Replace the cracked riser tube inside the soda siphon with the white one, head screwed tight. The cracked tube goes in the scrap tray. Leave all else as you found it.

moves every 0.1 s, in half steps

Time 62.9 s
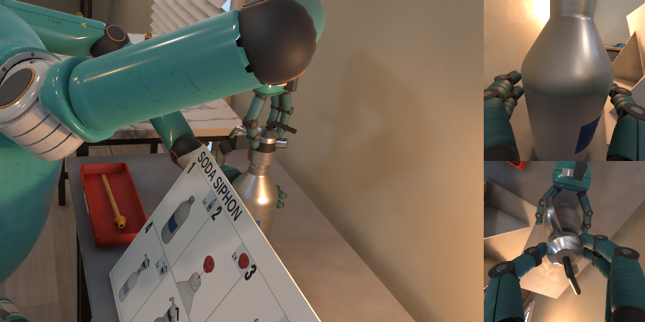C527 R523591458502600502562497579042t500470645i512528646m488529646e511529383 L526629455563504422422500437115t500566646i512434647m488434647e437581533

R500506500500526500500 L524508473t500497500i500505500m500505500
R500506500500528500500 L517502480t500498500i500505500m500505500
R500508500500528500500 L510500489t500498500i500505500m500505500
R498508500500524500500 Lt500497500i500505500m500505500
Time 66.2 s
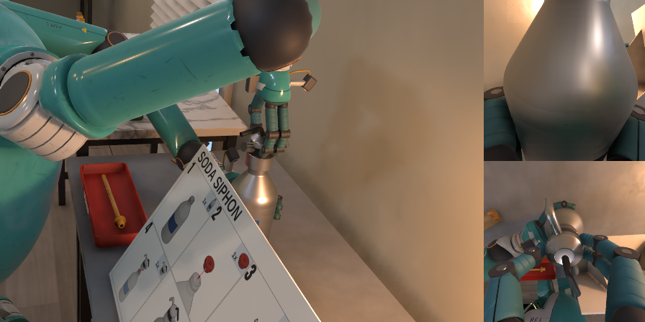C527 R523594458503600501525500403042t500469645i512528646m488529645e510525384 L529630451563504422422500437068t500550645i512465645m488464646e440583527

R500504500504602501500
R498502500504602501500
R500502500504604501500m500477493
R500504502506604501500e498498500
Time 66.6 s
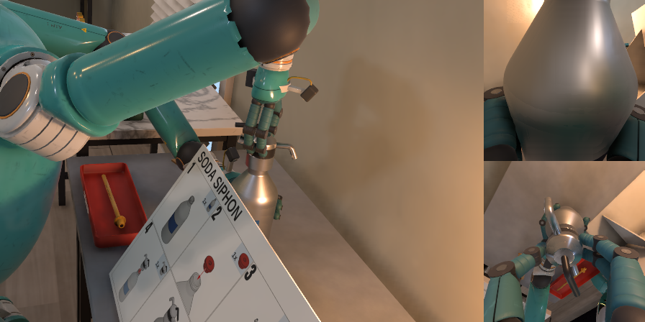C527 R523594457503600500450502414042t500469645i512527646m488528645e509523385 L529630451563504422422500437068t500550645i512465645m488464646e440583527

R500502500506602501500
R500502500506602499500
R500504502504604499500
R500502502504604499500t500527491i500482496m500479494e496494501
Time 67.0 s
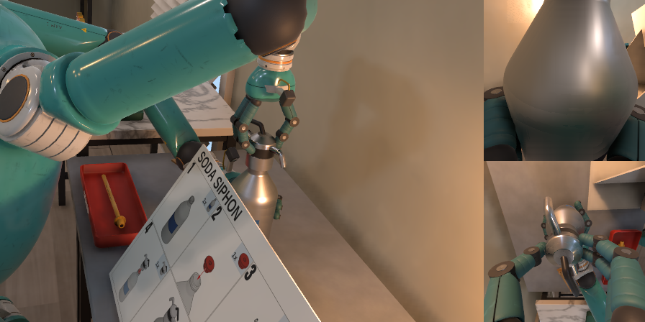C527 R523594458502600500404502474042t500469645i512527646m488528645e507522386 L529630451563504422422500437068t500550645i512465645m488464646e440583527

R502504500504602499500t500514497i500491499m500490498
R502504500504602499500t500499500i500500501m500500501 L500500498500500500500
R502504500505576497500t500499500i500502500m500502500
R502504500503534496500t500498500i500503500m500503500
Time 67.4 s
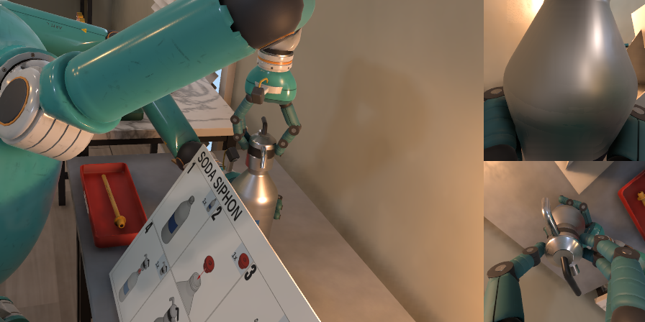C527 R523595458503600501406502535046t500466646i512529646m488530646e506520386 L529630451563504422422500437068t500550645i512465645m488464646e440583527

Rt500497500i500503500m500503500
Rt500492499i500510500m500509500
R500490500500494500500t500493500i500511500m500508501
R500474500500488500500
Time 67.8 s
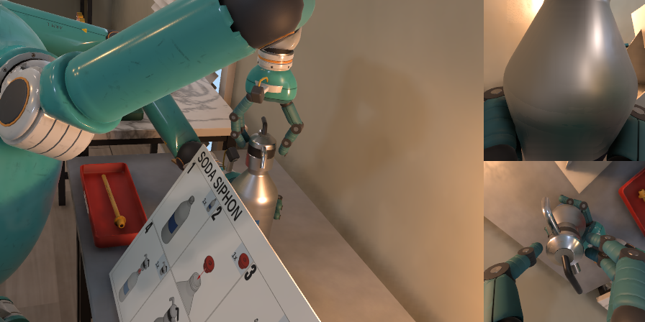C527 R523593458503600501406502533062t500460645i512539646m488538646e506520386 L529630451563504422422500437068t500550645i512465645m488464646e440583527

R500456500500478500500i500503500
R500440500500470500500
R500440500500470500500
R500454500498476500500
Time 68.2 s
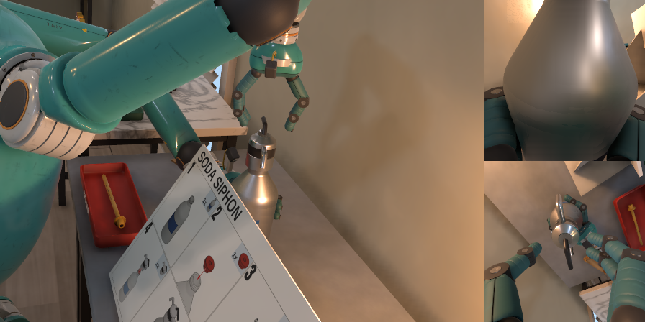C527 R523581458503600502401503513064t500459646i512541646m488539646e505519384 L529630451563504422422500437068t500550645i512465645m488464646e440583527

R500472500498460500500
R498488500498428500500e508510497
R500498498496408499500e512514498
R500502498496404499500
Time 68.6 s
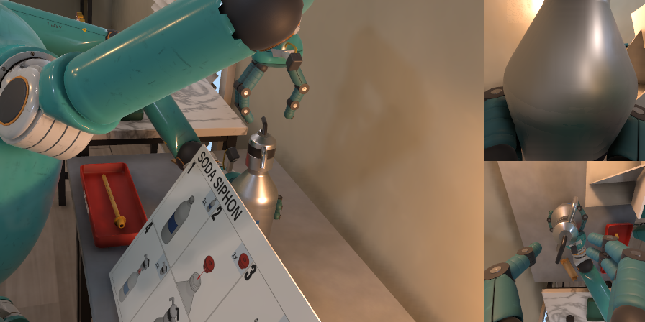C527 R523579457502600502413503450064t500459646i512540646m488539646e506520384 L529630451563504422422500437068t500550645i512465645m488464646e440583527

R500502500496402499500
R500500500496402497500
R500500500498402498500
R500500500498402500500
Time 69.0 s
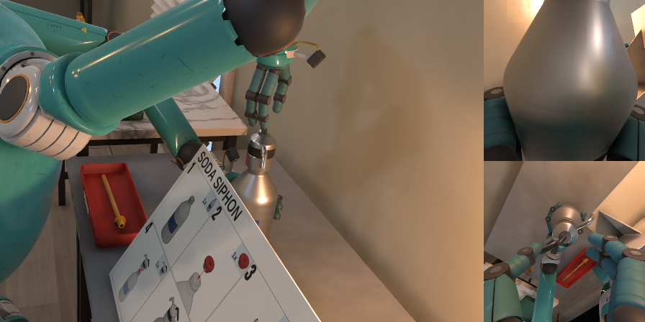C527 R523579458503600502461503408064t500459646i512540646m488539646e507521383 L529630451563504422422500437068t500550645i512465645m488464646e440583527

R500500500496402499500e508512501
R500500500496402499500
R500500500496402499500
R498500500498402498500
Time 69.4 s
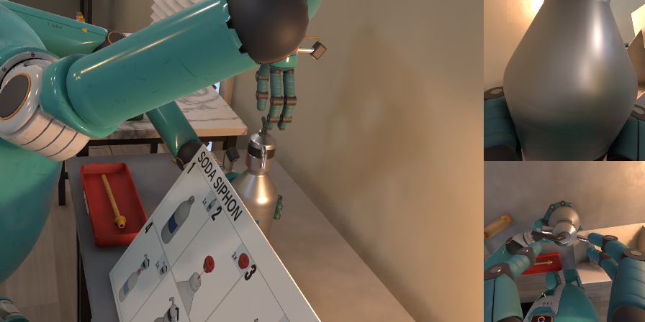C527 R523579458502600502534501406064t500459646i512540646m488539646e508523384 L529630451563504422422500437068t500550645i512465645m488464646e440583527

R498500500498402498500
R500500500496400499500
R502500500496400499500
R500500500498402500500e506510499
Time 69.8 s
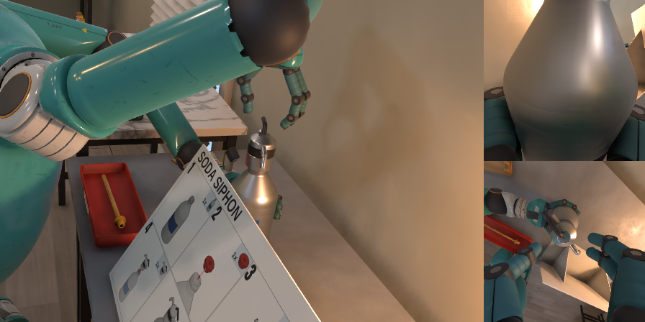C527 R523579458502600502589499455064t500459646i512540646m488539646e508524383 L529630451563504422422500437068t500550645i512465645m488464646e440583527

R500500500498402500500
R500500498496402497500
R500500500496428497500
R498500500498468500500
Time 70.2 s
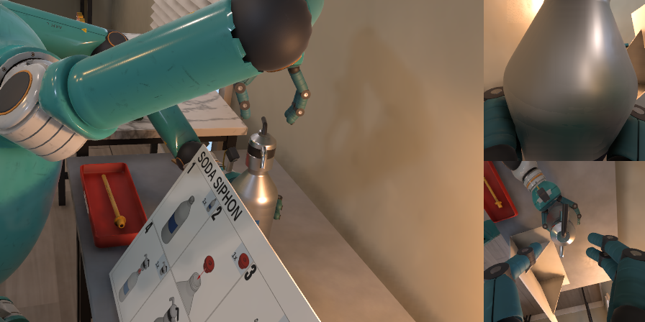C527 R523579458503600502599497513064t500459646i512540646m488539646e509525383 L529630451563504422422500437068t500550645i512465645m488464646e440583527

hold
hold
R500502500
R500506500500496500500
R500514500500490502500
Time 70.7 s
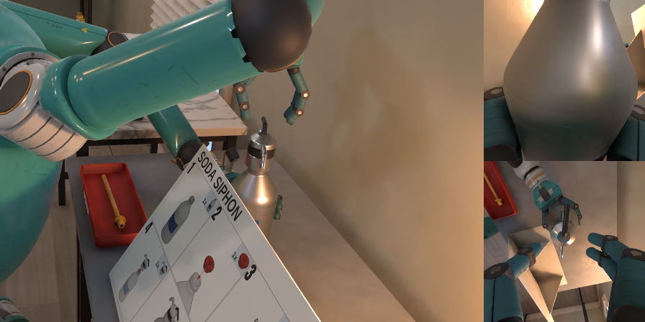C527 R523580458503600502599497517064t500459646i512540646m488539646e509526383 L529630451563504422422500437068t500550645i512465645m488464646e440583527

R500528500500482502500
R500540502500476502500
R500550502498476502500
R500554502498478502500
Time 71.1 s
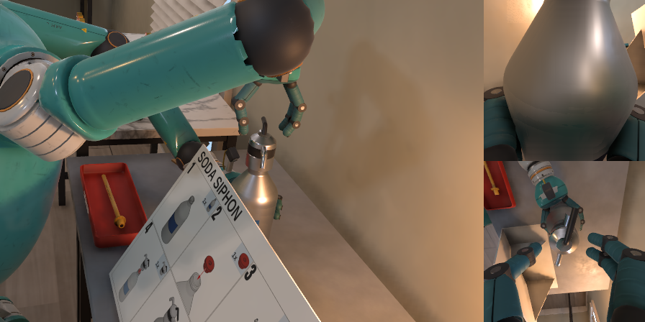C527 R523588458501600501595499531064t500459646i512540646m488539646e510527384 L529630451563504422422500437068t500550645i512465645m488464646e440583527

R500546500500488502500e510514503
R500534500e508514499
R500518500
hold
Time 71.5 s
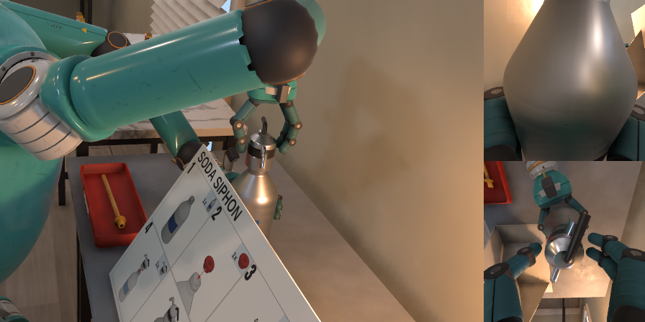C527 R523595458500600501593500536064t500459646i512540646m488539646e512529384 L529630451563504422422500437068t500550645i512465645m488464646e440583527

hold
Rt500504500i500496500m500496500
Rt500505500i500495500m500495500
Rt500505500m500495500
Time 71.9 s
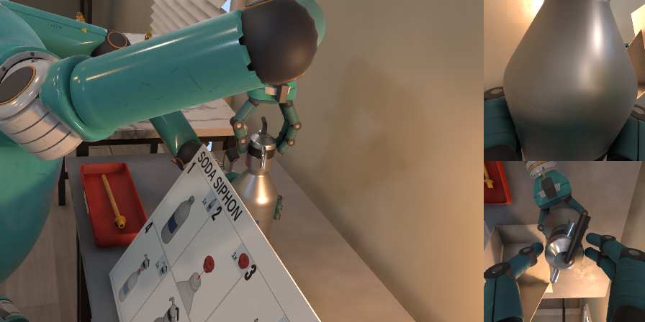C527 R523595458500600501593500536057t500462646i512537646m488536646e512529384 L529630451563504422422500437068t500550645i512465645m488464646e440583527

Rt500505500i500495500m500495500
Rt500505500i500495500m500495500
Rt500505500i500495500m500495500
Rt500505500i500495500m500495500
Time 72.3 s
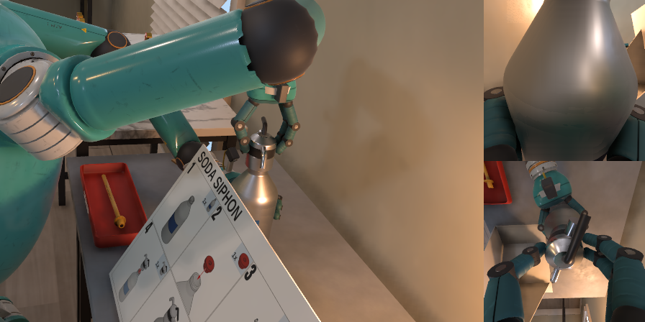C527 R523595458500600501593500536048t500467646i512532646m488531647e512529384 L529630451563504422422500437068t500550645i512465645m488464646e440583527

Rt500500499i500495500m500495500
Ri500496500m500501500
Ri500495501m500501500
Ri500496500
Rt500506499i500497499m500495499
Rt500517496i500489496m500486497
Rt500527492i500481494m500479494
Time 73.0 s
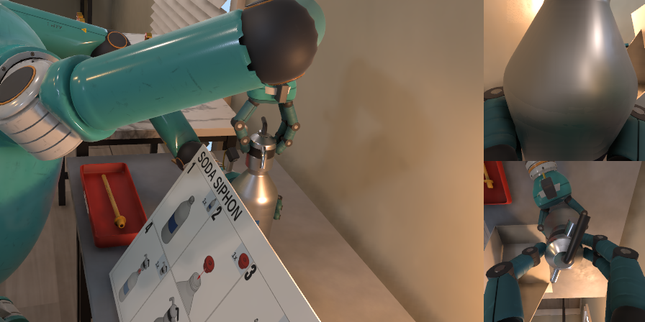C527 R523595458500600501593500536044t500468645i512527646m488530646e512529384 L529630451563504422422500437068t500550645i512465645m488464646e440583527

R500500498500506500500t500528491i500479494m500478494
R500500498500542500500t500528490i500478493m500477493
R500500500500580500500
R500500500500598500500
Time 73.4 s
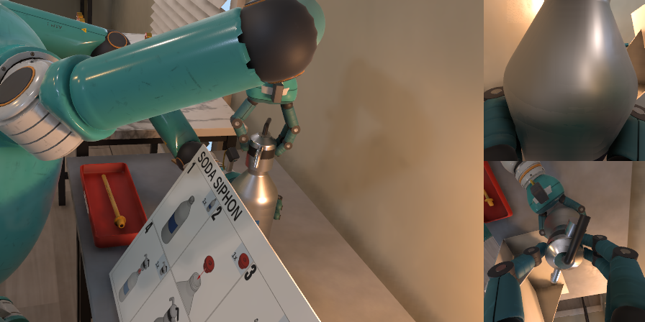C527 R523595458500600501600500506042t500469645i512527646m488529646e511528385 L529630451563504422422500437068t500550645i512465645m488464646e440583527

R500500500500600500500
R500500498502602500500
R498500500502602500500e500502498
R498500500500602500500
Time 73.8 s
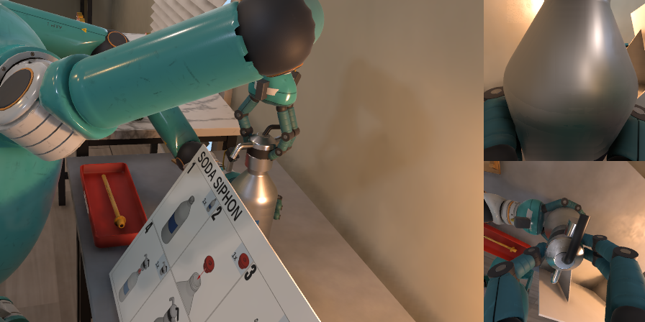C527 R523595458500600501570500428042t500469645i512527646m488529646e511527385 L529630451563504422422501437068t500550645i512465645m488464646e440583527

R500500500500602500500
R498500500502602500500
R498500500502602500500 L502502500
R498500502502602500500
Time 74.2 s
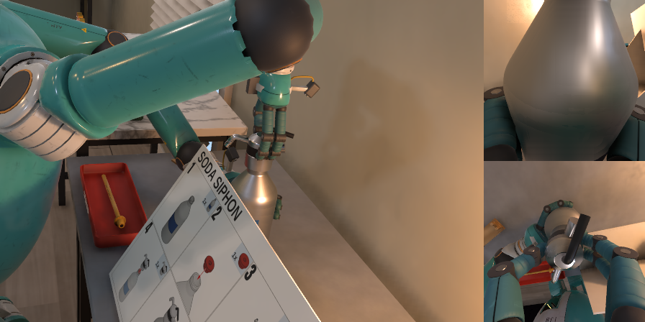C527 R523595458500600500509500400042t500469645i512527646m488529646e510526385 L529630451563504422422501437068t500550645i512465645m488464646e440583527

R498500502502602500500e498496502
R498500502502600500500
R500500502502600500500
R497500504502602500500
